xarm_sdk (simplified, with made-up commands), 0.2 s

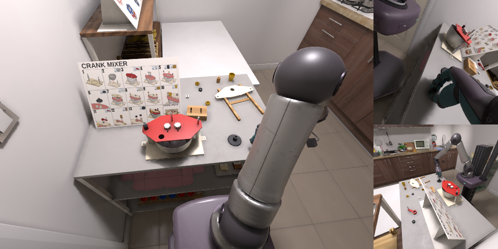R 343 -213 20, 0 0 -100, 15 99 0, 9, tips 14 34 124, 24 58 126, 6 58 125, -9 40 59, -21 40 54. Base. Camera 17 144 634, 62 -7 -78, -11 -99 0
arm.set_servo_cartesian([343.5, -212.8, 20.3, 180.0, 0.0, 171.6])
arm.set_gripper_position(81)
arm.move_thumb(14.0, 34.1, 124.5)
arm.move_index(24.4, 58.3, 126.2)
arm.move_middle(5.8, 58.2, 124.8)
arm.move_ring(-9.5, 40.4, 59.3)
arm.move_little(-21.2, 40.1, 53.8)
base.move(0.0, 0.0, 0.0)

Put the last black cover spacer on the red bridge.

arm.set_servo_cartesian([347.6, -200.2, 44.3, 180.0, -0.1, 171.4])
arm.set_gripper_position(0)
arm.move_thumb(16.6, 42.2, 122.4)
arm.move_index(23.2, 52.5, 124.4)
arm.move_middle(5.8, 56.2, 123.9)
arm.move_ring(-10.0, 40.9, 58.8)
arm.move_little(-21.0, 40.5, 53.4)
